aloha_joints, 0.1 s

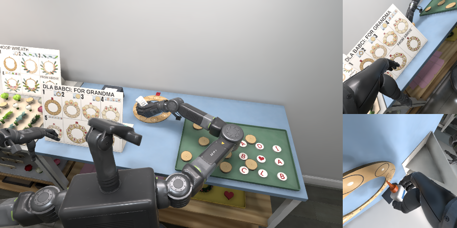R joints 109 55 -87 103 119 -32 -128, 632 -106 71, 87 42 -25, -49 80 -35, 38, tips 15 19 124, 21 72 125, 4 72 126, -12 72 122, -28 68 109. L joints 105 96 -42 130 120 -84 6, 340 309 145, 3 -3 -100, -79 61 -4, 96, tips 15 12 123, 21 -106 124, 4 -106 125, -13 -107 122, -28 -104 102. Torso joints 107. Base. Camera -246 -168 880, 70 -7 -71, -11 -99 -1
[1.834, 1.676, -0.728, 2.268, 2.090, -1.473, 0.109, 1.00, 0.015, 0.012, 0.123, 0.021, -0.106, 0.124, 0.004, -0.106, 0.125, -0.013, -0.107, 0.122, -0.028, -0.104, 0.102, 1.898, 0.955, -1.524, 1.804, 2.070, -0.554, -2.226, 0.39, 0.015, 0.019, 0.124, 0.021, 0.072, 0.125, 0.004, 0.072, 0.126, -0.012, 0.072, 0.122, -0.028, 0.068, 0.109, 0.107, 0.000, 0.000, 0.000]

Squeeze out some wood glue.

[1.840, 1.672, -0.719, 2.264, 2.095, -1.482, 0.113, 1.00, 0.015, 0.012, 0.123, 0.021, -0.106, 0.124, 0.004, -0.106, 0.125, -0.013, -0.107, 0.122, -0.028, -0.104, 0.102, 1.955, 0.871, -1.608, 1.829, 1.954, -0.462, -2.069, 0.24, 0.015, 0.031, 0.122, 0.021, 0.065, 0.124, 0.004, 0.069, 0.125, -0.012, 0.070, 0.122, -0.028, 0.068, 0.109, 0.105, 0.000, 0.000, 0.000]
